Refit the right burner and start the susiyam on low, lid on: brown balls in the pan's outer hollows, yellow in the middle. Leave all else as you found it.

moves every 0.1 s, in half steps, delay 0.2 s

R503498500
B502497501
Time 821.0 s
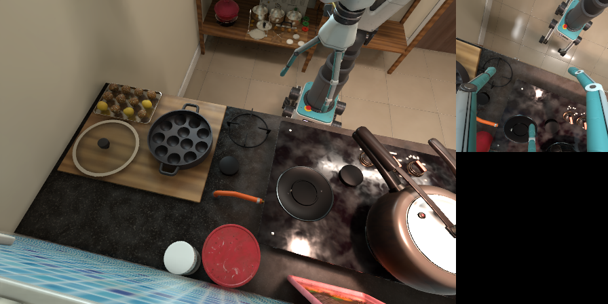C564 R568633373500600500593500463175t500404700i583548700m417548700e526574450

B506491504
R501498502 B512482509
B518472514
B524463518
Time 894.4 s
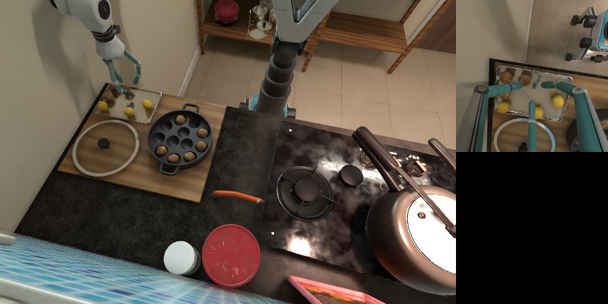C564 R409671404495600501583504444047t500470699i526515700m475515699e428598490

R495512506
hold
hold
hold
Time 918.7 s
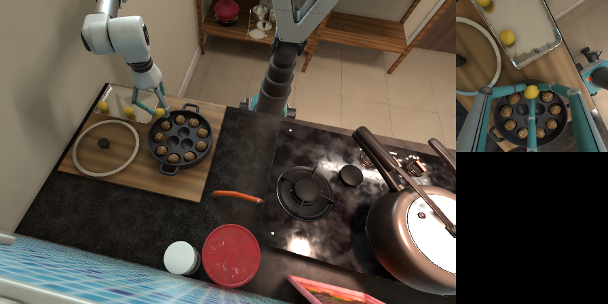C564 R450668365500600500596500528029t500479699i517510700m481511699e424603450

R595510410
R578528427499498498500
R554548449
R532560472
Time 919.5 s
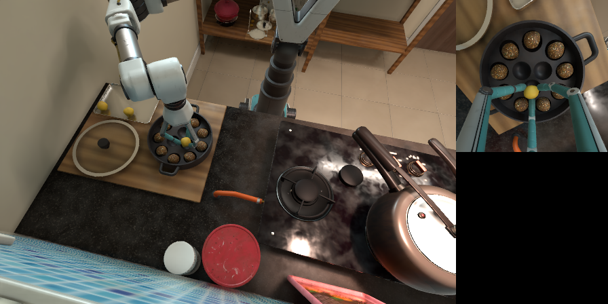C564 R469678346500600500595500530029t500479699i516510700m481511699e430608426

Rt500498500i501501499m498501499
Rt500498500i502501499m498501499
Rt500497500i504502500m497502500
Ri504503500
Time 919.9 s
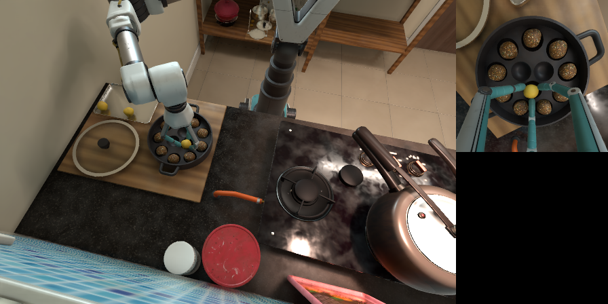C564 R469680346500600500595500530032t500477699i518511700m480511699e430609426

Ri503502500
hold
Ri502501500
hold
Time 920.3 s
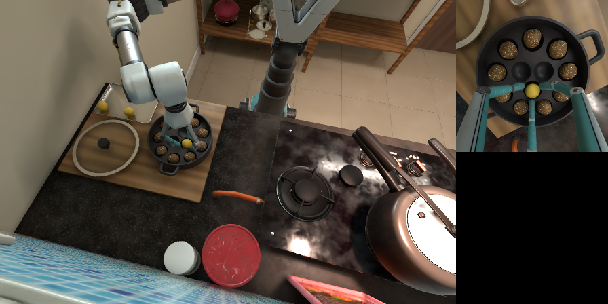C564 R469680346500600500595500530039t500474699i522513699m477513699e430609427

hold
R502484503
R500468503
R488448511
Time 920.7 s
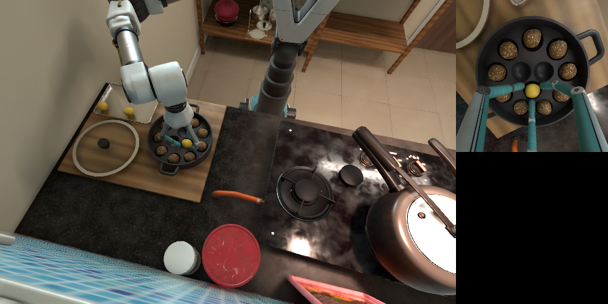C564 R469680346500600500595500530040t500474699i523513699m477513699e430609427

R469440522t500497500i503501500m497502500
R440452540t500496500
R413470554500502500500i502501500
R394486565t500499500
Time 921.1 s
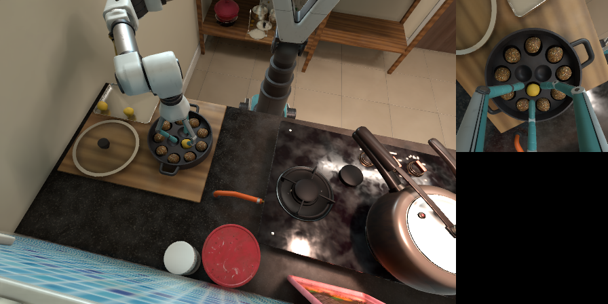C564 R466673348500600499595500530043t500472699i524514699m476514699e429607428

R385494570501504502500
R383498571
R382498572
R383498574501502502500
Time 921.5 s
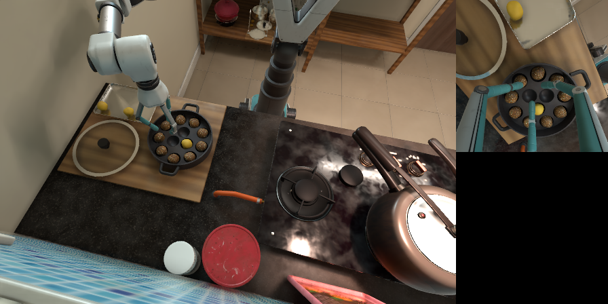C564 R447671359500600500596500529046t500470699i526514699m474515699e424604446

R383496574
R386496571500504500500
R391496568
R403498560
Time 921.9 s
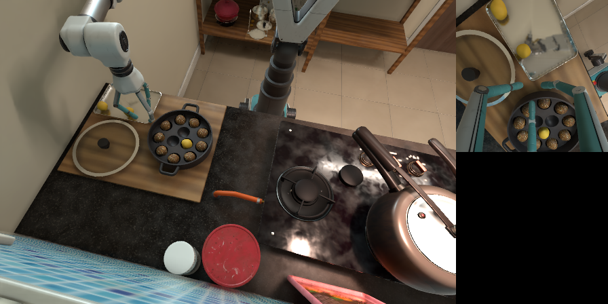C564 R428671371500600500596500528046t500470699i526514699m474515699e423602460

R422502549
R448512534
R472518520
R490516510
